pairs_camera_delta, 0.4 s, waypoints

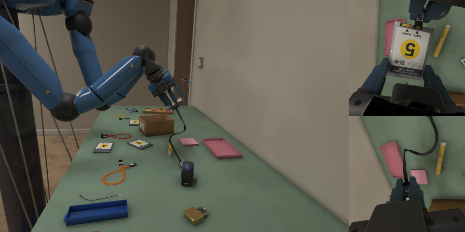R 1 -42 820, 52 80 31, -85 53 6, 13. L -5 -76 919, 53 85 -1, -85 53 7, 69. Base. Camera 384, 5 -96 -26

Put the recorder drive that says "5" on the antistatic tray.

R: position x=-2 y=-4 z=+14 rotation rx=+1.8 ry=-1.2 rz=-0.1 grip=-13 | L: position x=+0 y=+0 z=-3 rotation rx=-0.1 ry=+0.0 rz=-0.2 grip=-9 | base forward=+0 left=+0 turn_left=+0.0
